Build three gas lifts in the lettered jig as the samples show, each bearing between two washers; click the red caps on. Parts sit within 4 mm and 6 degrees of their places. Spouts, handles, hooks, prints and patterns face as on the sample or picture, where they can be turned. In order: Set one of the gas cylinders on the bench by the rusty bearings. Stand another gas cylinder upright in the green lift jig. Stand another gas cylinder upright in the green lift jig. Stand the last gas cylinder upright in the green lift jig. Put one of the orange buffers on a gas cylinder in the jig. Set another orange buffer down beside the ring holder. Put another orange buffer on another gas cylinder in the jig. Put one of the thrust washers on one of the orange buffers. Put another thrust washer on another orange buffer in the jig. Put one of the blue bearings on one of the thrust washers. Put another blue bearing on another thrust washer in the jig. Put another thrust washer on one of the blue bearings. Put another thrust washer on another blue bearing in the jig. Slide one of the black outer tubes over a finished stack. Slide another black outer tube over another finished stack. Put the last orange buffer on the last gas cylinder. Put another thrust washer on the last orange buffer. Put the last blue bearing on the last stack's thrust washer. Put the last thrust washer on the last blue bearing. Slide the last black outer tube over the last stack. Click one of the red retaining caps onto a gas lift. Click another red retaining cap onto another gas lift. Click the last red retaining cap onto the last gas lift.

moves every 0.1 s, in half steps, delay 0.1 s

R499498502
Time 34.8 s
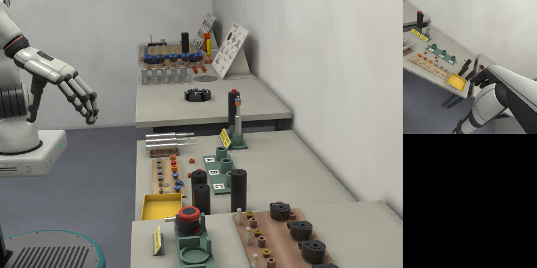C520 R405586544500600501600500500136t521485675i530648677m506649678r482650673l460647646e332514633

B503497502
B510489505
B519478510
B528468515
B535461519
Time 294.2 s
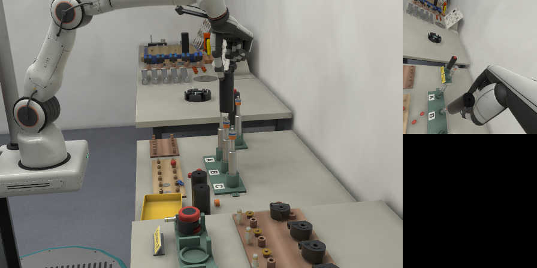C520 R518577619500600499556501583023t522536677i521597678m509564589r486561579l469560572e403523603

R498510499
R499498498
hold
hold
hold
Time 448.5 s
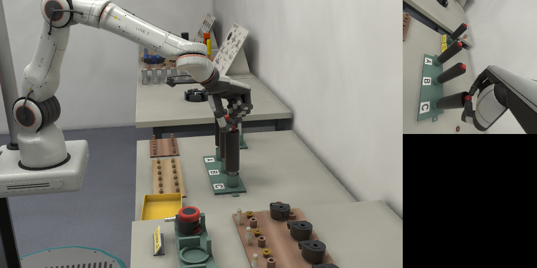C520 R523616591527595484556498583007t525545655i526583657m509563593r486560583l469558575e398521599

Rt500504499
Rt500502499i500498499
R498496499t500499500i500501500
hold
Rt500498500i500502500
Rt500498500i500502500
Rt500496500i499504500
Rt500493500i499510500m500499505r500498504l501498503
Rt500495500i499508499m500499508r500497505l501498506
Rt499498500m500500508r500499504l500499505
Rm499500507r500500503l500500504
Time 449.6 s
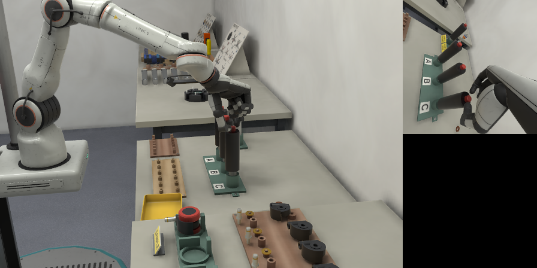C520 R523616591527595484556498583018t525539655i524593656m509562601r486558587l469556580e398521599

Rr500500503
Rl501500502
Rm500500501r500500503l501500502
R496496501r500500503l501500502
R498494501
R498492499m500500501r500499502l500499501
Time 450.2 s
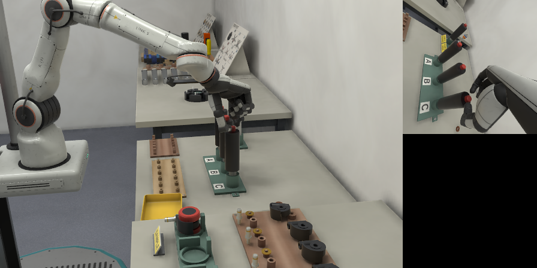C520 R523616591527595484556498583018t524539655i524594656m509562605r486558592l470556584e398521599

R498478499
R496460499
R484440498
R466426497
R448420494
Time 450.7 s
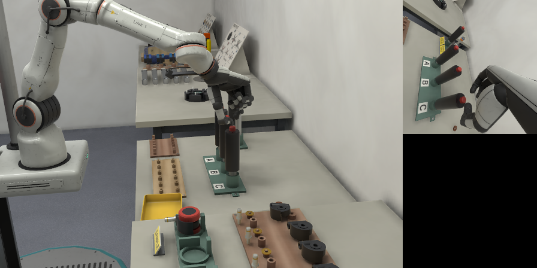C520 R521606591527595484556498583018t524539655i524594656m509562605r486557594l469555584e392519600

R440428491
R446446491
R462464496
R480482497
R492494498
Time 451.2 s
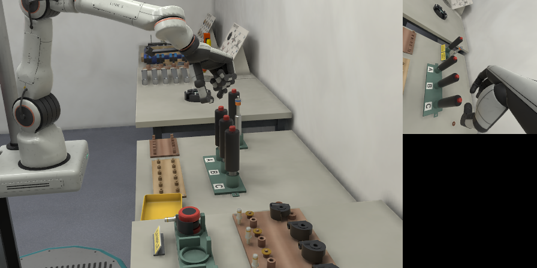C520 R509591590528595484556497583018t524539655i524594656m509562605r486557594l469555584e380515603

hold
hold
hold
hold
hold
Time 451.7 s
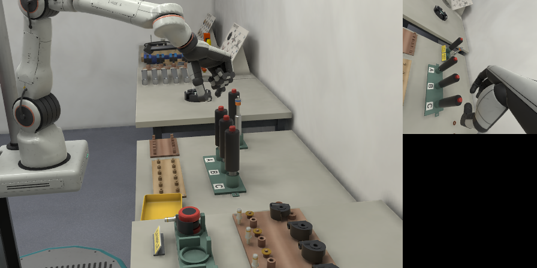C520 R508591590527595484555498583018t524539655i524594656m509562605r486557594l469555584e381515603

hold
hold
hold
hold
hold
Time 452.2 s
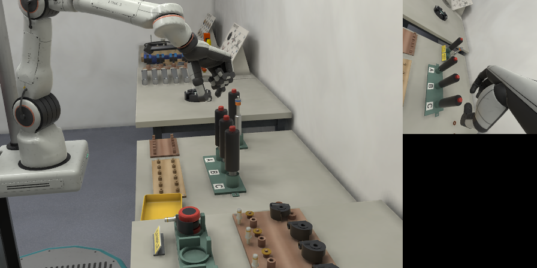C520 R508591590527595484555498583018t524539655i524594656m509562605r486557594l469555584e381515603

done
